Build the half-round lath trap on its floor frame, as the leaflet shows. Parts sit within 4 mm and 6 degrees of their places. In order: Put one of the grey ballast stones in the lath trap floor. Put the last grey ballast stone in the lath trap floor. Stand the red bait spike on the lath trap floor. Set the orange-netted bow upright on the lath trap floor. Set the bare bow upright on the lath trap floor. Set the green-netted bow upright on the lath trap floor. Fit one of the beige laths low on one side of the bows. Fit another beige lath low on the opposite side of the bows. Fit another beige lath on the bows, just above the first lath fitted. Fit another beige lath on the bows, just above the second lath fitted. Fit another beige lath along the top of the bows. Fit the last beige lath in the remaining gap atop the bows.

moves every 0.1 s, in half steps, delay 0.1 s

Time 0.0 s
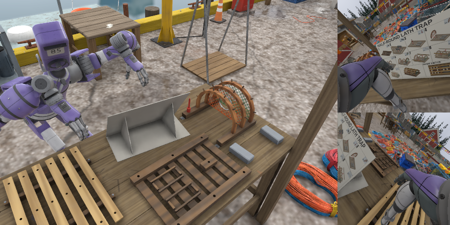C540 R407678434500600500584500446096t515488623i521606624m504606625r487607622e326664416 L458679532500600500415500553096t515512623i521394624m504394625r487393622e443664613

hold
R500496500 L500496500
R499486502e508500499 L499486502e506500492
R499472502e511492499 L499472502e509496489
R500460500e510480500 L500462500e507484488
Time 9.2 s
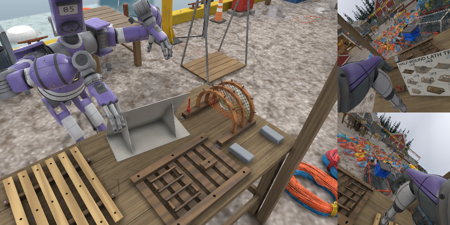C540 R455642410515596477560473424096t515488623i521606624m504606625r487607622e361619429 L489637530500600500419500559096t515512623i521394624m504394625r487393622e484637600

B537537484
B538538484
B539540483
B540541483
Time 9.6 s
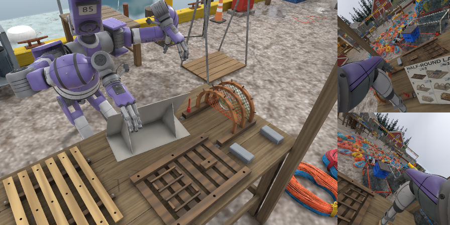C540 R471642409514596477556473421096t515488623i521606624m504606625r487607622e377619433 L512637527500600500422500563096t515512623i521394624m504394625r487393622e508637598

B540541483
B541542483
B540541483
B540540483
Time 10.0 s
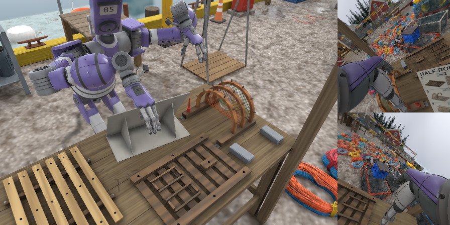C540 R486642408513596476552473419096t515488623i521606624m504606625r487607622e395619436 L531637524500600500425500566096t515512623i521394624m504394625r487393622e534637594

B540540483
B539539483
B537537484
B535536485
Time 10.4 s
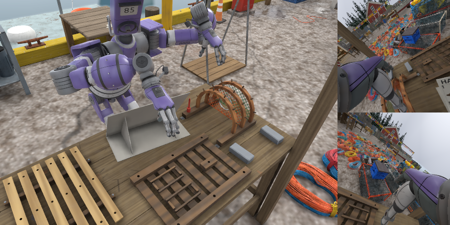C540 R504642405511596475547473416096t515488623i521606624m504606625r487607622e412619438 L556637518500600500429500570096t515512623i521394624m504394625r487393622e559637589

B534535485
B533534486
B531532487
B529530488
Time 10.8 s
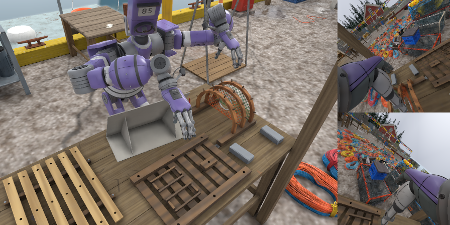C540 R517642402510596475544473414096t515488623i521606624m504606625r487607622e427619439 L574637513500600500432500573096t515512623i521394624m504394625r487393622e580637584

B527527488
B524524489
B522522491
B518519492
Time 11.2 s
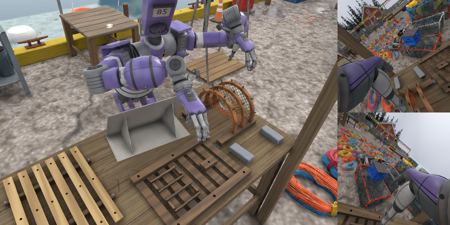C540 R528642400509596475541473413096t515488623i521606624m504606625r487607622e439619439 L588637508500600500435500576096t515512623i521394624m504394625r487393622e597637579

B516516493
B513513494
B510510496
B507507497
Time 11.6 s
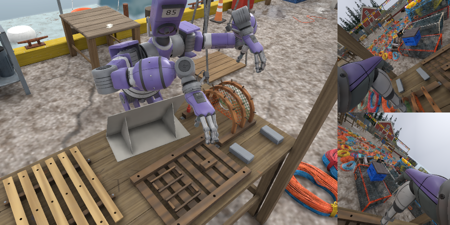C540 R534642398509596474539473412096t515488623i521606624m504606625r487607622e446619439 L597637505500600500436500577096t515512623i521394624m504394625r487393622e607637576

B503504499
hold
hold
hold
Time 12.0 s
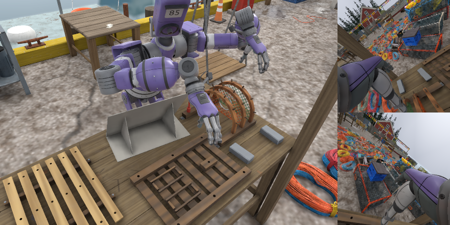C540 R536642397508596474539473412096t515488623i521606624m504606625r487607622e449619439 L600637505500600500437500577096t515512623i521394624m504394625r487393622e610637575

hold
hold
hold
Li501500500r500508501
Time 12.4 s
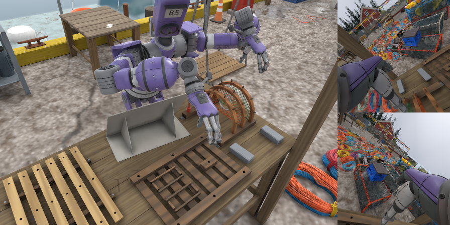C540 R536642397509596474539473412096t515488623i521606624m504606625r487607622e449619439 L599637505500600500437500577096t515512623i521394624m504394625r487393622e610637575

Li502500500m501500500r500538496
Li502500500m502500500r502563471
Lr502553450
Lr503526454
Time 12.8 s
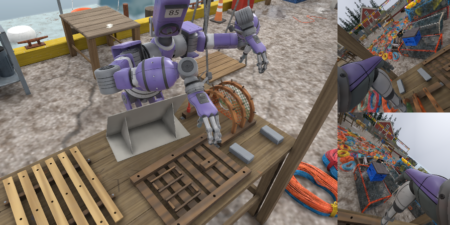C540 R536642397509596474539473412096t515488623i521606624m504606625r487607622e449619439 L599637505500600500437500577096t515512623i523394624m505394625r488448605e610637575

Lr501504474
hold
Lr500500496
L500500500500496500500t500495501i501509501m500506500r500500498
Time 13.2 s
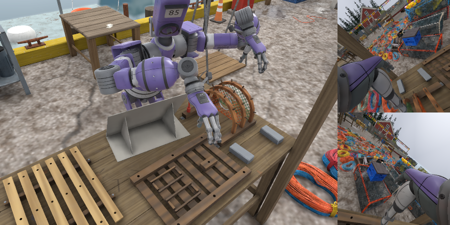C540 R536642397509596474539473412096t515488623i521606624m504606625r487607622e449619439 L599637505500600500437500577096t515512623i523394624m506394625r490460568e610637575

L501502498503490500500t500489501i501514501m500511500e500490497
L503508497506482499500t500489501i500514500m500512500
L505516497510476498500t500487500i500510500m500512500e499480492
L508526494513470497500t500495500m500505500e498470493
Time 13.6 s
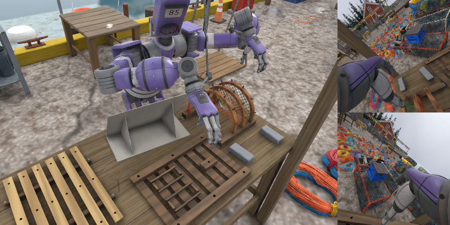C540 R536642397509596474539473412096t515488623i521606624m504606625r487607622e449619439 L600638504500600502430498571078t515501624i524410625m506406625r490460566e610636574

L512530492514466496500t500495500m500505500e498460493
Re500500500 L515534491515464494500t500497500m500501500e493456489
L518538491515466494500t500490500i500504500m500504500r500500498e491456485
L519540490515466494500t500499500i500501500m500501500r500500499e491460480
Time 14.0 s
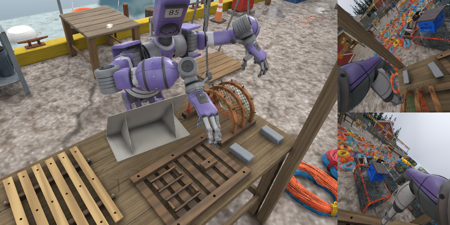C540 R536643397508596474539473412096t515488623i521606624m504606625r487607622e449619439 L602645503502599513415494552067t515494624i524414626m506411625r490460566e609628572

L521542486516466493500t500493500i500504500m500505500r500500499e491466472
L526550487515466491500t500502500i500498500m500501500r500500501e490470468
L529550487513466490500t500502500e491478467
L534556487510464490500e492488462
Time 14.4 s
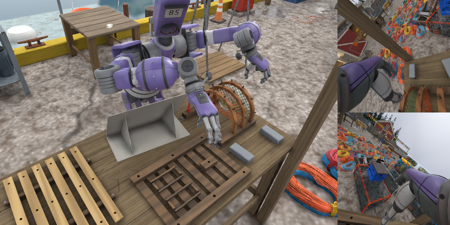C540 R536643397509596474539473412096t515488623i521606624m504606625r487607622e449619439 L607654501502597524404495529060t515490624i524415626m506414625r490460566e607621567

L538558485509464489500e490488461
L542566483504464488500e489488460
L548570482500464490500e488488461
L554572482495464491500e488490461
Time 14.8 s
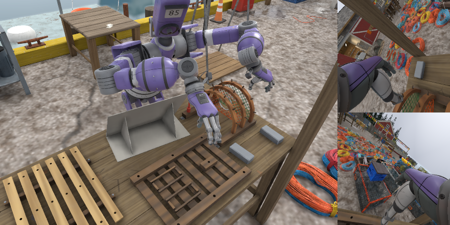C540 R536642397508596474539473412096t515488623i521606624m504606625r487607622e449620439 L615667498502595530400501503064t515492624i524414626m506414625r490460566e605618559

L558578483489464491500e493510464
L562582481486466491500
L566588482484466495500
L568590480481468495500
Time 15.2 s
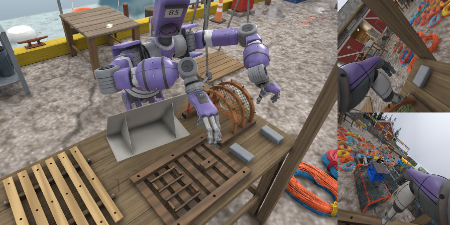C540 R536642397509596474539473412096t515488623i521606624m504606625r487607622e449619439 L626681494500597525402505480064t515492624i524414626m506414625r490460566e604620552

L565590481480470496500
L561590482481472498500
L558596483483470499500
L547596487487474500500
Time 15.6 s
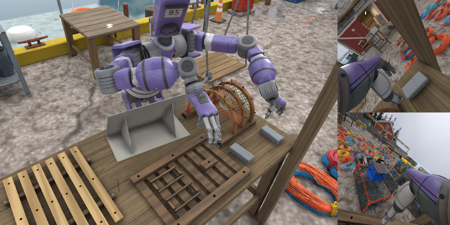C540 R536642397509596474539473412096t515488623i521606624m504606625r487607622e449619439 L641702490498599511411503455064t515492624i524414626m506414625r490460566e604633546

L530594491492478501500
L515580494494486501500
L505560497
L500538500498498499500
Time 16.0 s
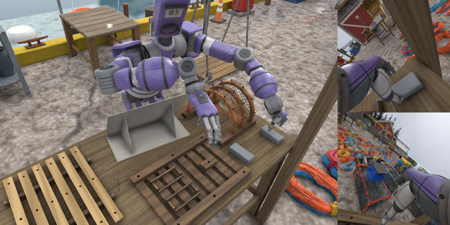C540 R536642397509596474539473412096t515488623i521606624m504606625r487607622e449619439 L647720488496600505418500443064t515492624i524414626m506414625r490460566e600647538

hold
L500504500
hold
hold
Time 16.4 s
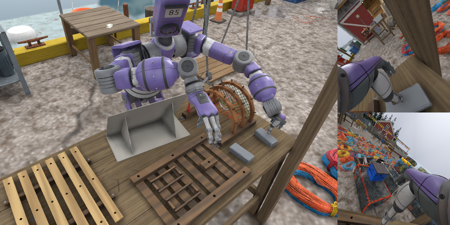C540 R536642397509596474539473412096t515488623i521606624m504606625r487607622e449619439 L647723488496600505418500443064t515492624i524414626m506414625r490460566e599650537

hold
L493490496500504500500
L482480490500506500500
L462476480500510500500e504474501
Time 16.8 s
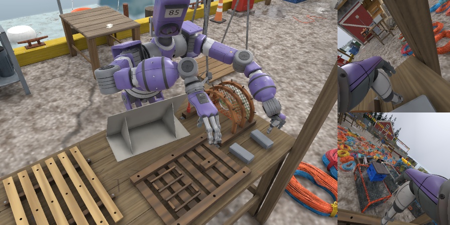C540 R536642397509596474539473412096t515488623i521606624m504606625r487607622e449619439 L646722487497600505417500444064t515492624i524414626m506414625r490460566e599649537

L446480471500512500500e501476496
L444490470500510500500e496484489
L461504478500506500500
L479518488
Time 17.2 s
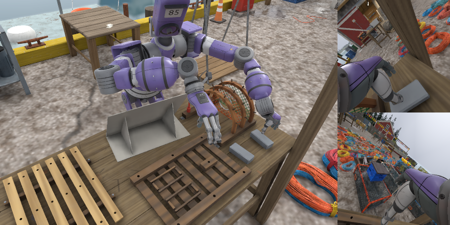C540 R536642397509596474539473412096t515488623i521606624m504606625r487607622e449619439 L637719483497600505414500450064t515492624i524414626m506414625r490460566e600645537

L491526495
L498518499
hold
L502500501
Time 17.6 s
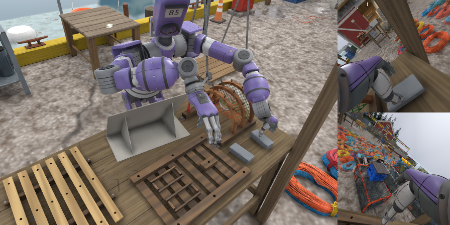C540 R536642397509596474539473412096t515488623i521606624m504606625r487607622e449619439 L634723481497600505413500451064t515492624i524414626m506414625r490460566e599647535

hold
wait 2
L495490496502498501500
L488480493
L482480488500496500500
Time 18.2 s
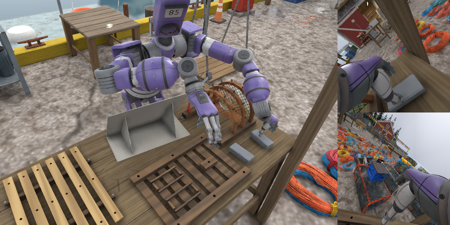C540 R536642397509596474539473412096t515488623i521606624m504606625r487607622e449619439 L634721481497600505413500450064t515492624i524414626m506414625r490460566e598647535

L479490488
L485510490500498500500
L493524496500498500500
L499522502
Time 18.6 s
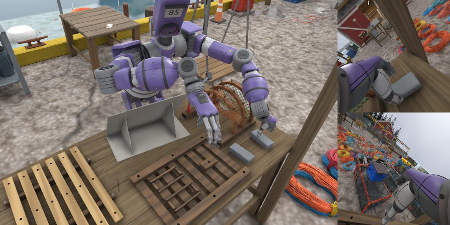C540 R536642397509596474539473412096t515488623i521606624m504606625r487607622e449619439 L630721479497600505414500448064t515492624i524414626m506414625r490460566e597646533

hold
hold
L500500500
L500504500
L500516500498500499500
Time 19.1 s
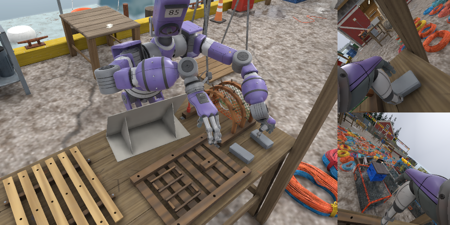C540 R536642397509596474539473412096t515488623i521606624m504606625r487607622e449619439 L630723479497600505415500448064t515492624i524414626m506414625r490460566e597648533

L500530500t500497500i500502500m501503500
L500540500t500495500i500505500m501505500
L500538500t500495500m500505500
L498524499t500495500i500505500m500505500
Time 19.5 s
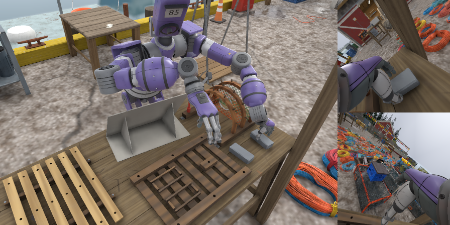C540 R536642397509596474539473412096t515488623i521606624m504606625r487607622e449619439 L630728479497600505415500448059t515490624i524416626m507416625r490460566e596651532

L500510500t500496500i500505500m500505500
Lt500496500i500505500m500505500
Lt500496500i500505500m500502500
Lt500501500i500501500
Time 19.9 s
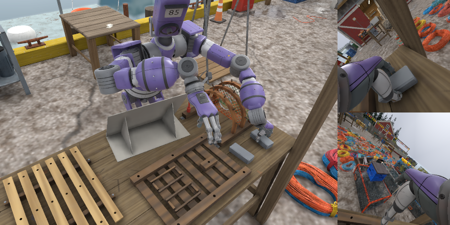C540 R536642397509596474539473412096t515488623i521606624m504606625r487607622e449619439 L630731479497600505415500448048t515485624i524422626m507422625r490460566e595653531

Lt500491499i499504499m500505499r500500499
Lt501481497i499509499m500510498r500500497
Lt502474494i499513497m499513496
L498496499i499513498r500500497
L500482500t502474494i499515497m499514496r500500497
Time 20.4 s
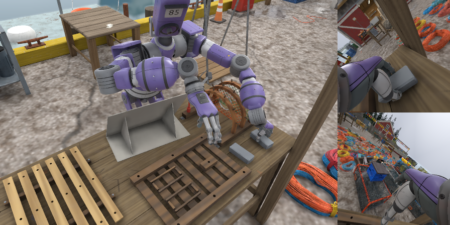C540 R536642397509596474539473412096t515488623i521606624m504606625r487607622e449619439 L630731479497600505415500448044t515483624i524423625m506423625r490460563e595653531

L498462499500502500500e509468508
L497442497498508499500r500500497
L489432491500518500500
L479436485500528500500r500499497
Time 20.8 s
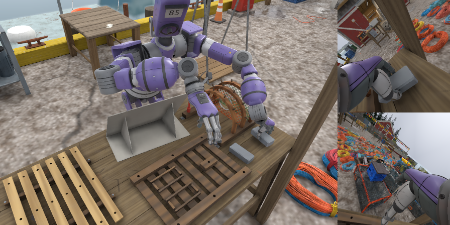C540 R536642397509596474539473412096t515488623i521606624m504606625r487607622e449619439 L629724478498600504413500452044t515483624i524424625m506424625r490460560e597649533

L465448477500536500500
L453456472500538500500
L445460466500540500500r500499498
L439464464500540500500e497470495
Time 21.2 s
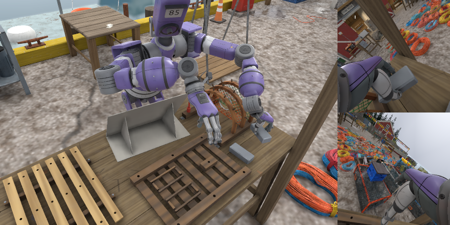C540 R536642397509596474539473412096t515488623i521606624m504606625r487607622e449619439 L622714474499600505403500475044t515483624i524424625m506424625r490459557e600641536

L435464460502540501500e492468488
L433466458502538501500e490474487
L439472464500534500500e490482484
L458480476500526500500
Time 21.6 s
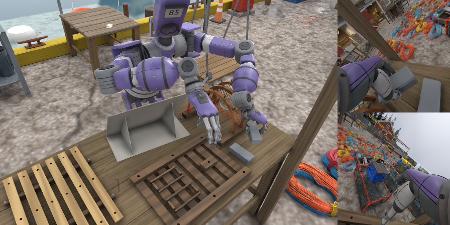C540 R536642397509596474539473412096t515488623i521606624m504606625r487607622e449619439 L610708466500600506400500500044t515483624i524424625m506424625r490458556e598636534

L477486487500518500500
L493492496500510500500
L498494499499504502500
hold
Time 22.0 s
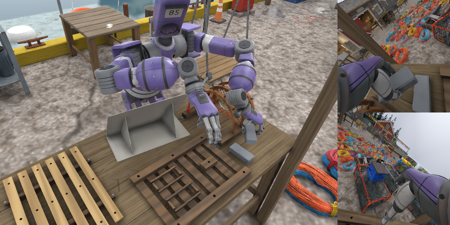C540 R536642397509596474539473412096t515488623i521606624m504606625r487607622e449619439 L604705463501600506401501514044t515483624i524424625m506424625r490458556e598634533

hold
hold
B500498500
B500494500
B500489500
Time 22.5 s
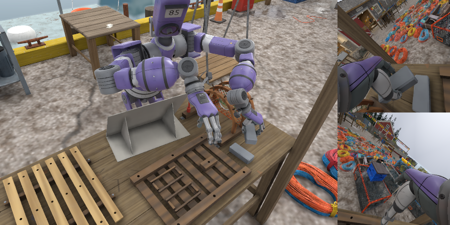C540 R536642397508596474539473412096t515488623i521606624m504606625r487607622e448619439 L604705463501600505401500514044t515483624i524424625m506424625r490458556e598634534

B500485500
B500481499
B500477499
B500473499
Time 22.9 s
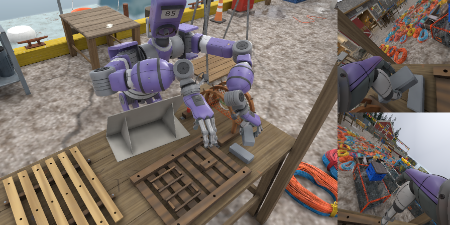C540 R532642394508596474539473412096t515488623i521606624m504606625r487607622e444619436 L600705459501600505401500514044t515483624i524424625m506424625r490458556e593634530

Lt501473494i498514498r500499500 B500470500
B500467499
B500465499
B500464499
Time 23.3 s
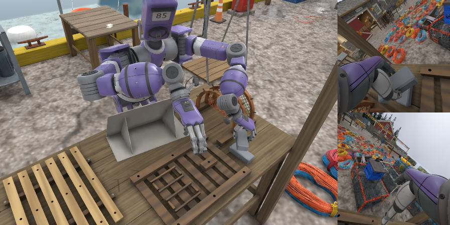C540 R522642386508596474538473412096t515488623i521606624m504606625r487607622e434619428 L590705451501600505401500514044t515483625i523424626m506424625r490457556e584634522

B500462499
B500461499
B500460499
B500460499
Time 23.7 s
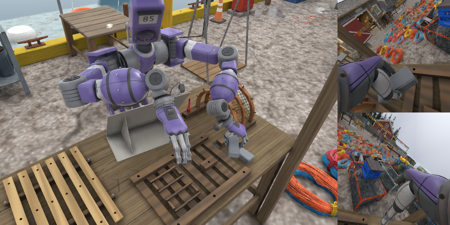C540 R509642376508596474538473412096t515488623i521606624m504606625r487607622e422619418 L578705441501600505401500515044t515483625i523424626m506424625r490457556e572634512

B500461499
B500462499
B501463500
B501466500
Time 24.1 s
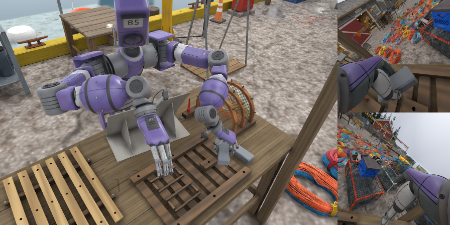C540 R496642365508596474538473411096t515488623i521606624m504606625r487607622e408619408 L565705430501600505401500515044t515483625i523424626m506424625r490457556e559634501

B500467499
B500470499
B500473499
B500478500
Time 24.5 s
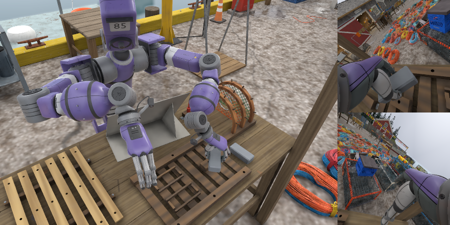C540 R485643356508596474538473411096t515488623i521606624m504606625r487607622e398619400 L554705421501600505401500515044t515483625i523424626m506424625r490457556e548634492

B500481499
B500485500
B500489500
B500494500
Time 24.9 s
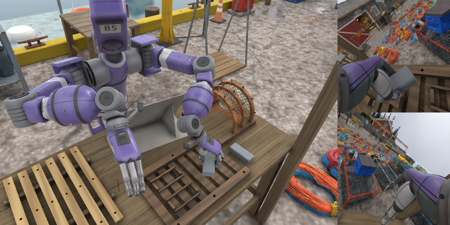C540 R478642351508596474538473411096t515488623i521606624m504606625r487607622e391619394 L547705416501600505401500515044t515483625i523424626m506424625r490457556e542634487

hold
L502498501
Lt500473493
hold
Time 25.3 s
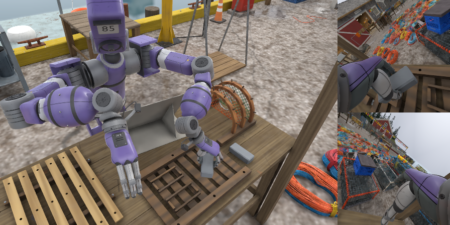C540 R477642350508596474538473411096t515488623i521606624m504606625r487607622e390619393 L546705415501600505401500515044t515483625i523424626m506424625r490457556e540634486

hold
L494496501500506500500
L486498501500512500500
L466500501500520500500
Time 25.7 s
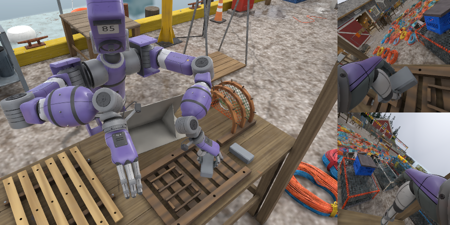C540 R477643350508596474538473411096t515488623i521606624m504606625r487607622e390619394 L546705415501600505401500517044t514483624i523424626m506424625r490457556e540634486

L446502500500528500500
L429502499500532500500t503474493
L416502499500536500500e495494493
L412504498500536500500e492494488
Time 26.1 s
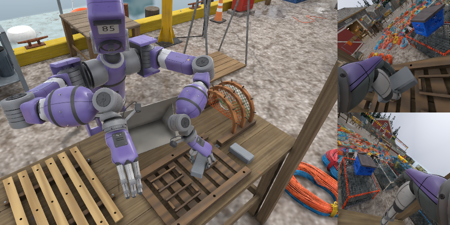C540 R477642350508596474538473411096t515488623i521606624m504606625r487607622e390619394 L536706415502600505406500534044t514483624i523424626m506424625r490457556e541634487

L410506496500536500500e488496483
L407510497502536501500e485500477
L413512496502536501500e483502476
L424522495500536500500e485512477
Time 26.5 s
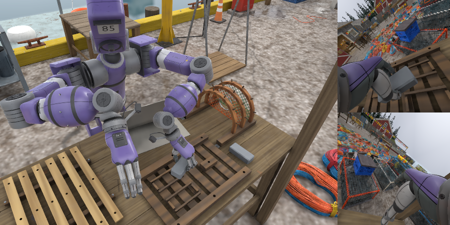C540 R477643350508596474538473411096t515488623i521606624m504606625r487607622e390619393 L517708414503600505418500558044t514483624i523424626m506424625r490457556e538633483

L436530497499534502500e488516483
L457540499499528502500e493522489
L480542499500520500500e495524493
L492544501e497526495
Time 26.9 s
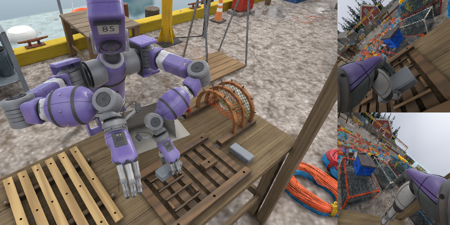C540 R477642350508596474538473411096t515488623i521606624m504606625r487607622e390619394 L504714413504600503434500575044t514483624i523424626m506424625r490457556e536636479

L498534499e497520495
L500518500
hold
hold
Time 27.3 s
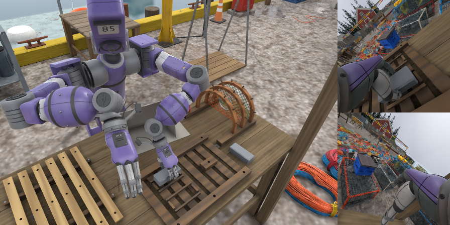C540 R477643350508596474538473411096t515488623i521606624m504606625r487607622e390620393 L503722414504600504437500578044t514483624i523424626m506424625r490457556e535641478

hold
L500506500499500502500
L502514501496500502500
L502520501
